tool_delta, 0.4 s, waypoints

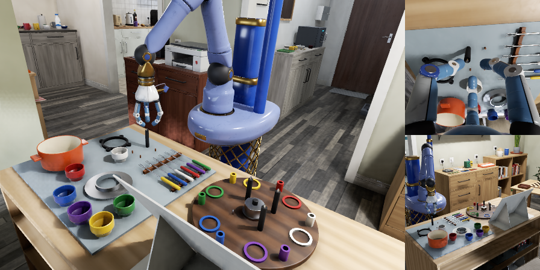R -192 404 935, 1 100 0, 29 0 -96, 31, tips 0 -24 147, 20 12 146, -20 12 147. Base. Camera 531, 2 44 90, 100 -6 0

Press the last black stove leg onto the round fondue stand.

R493490507501499500501t500500500i500500501m500500500
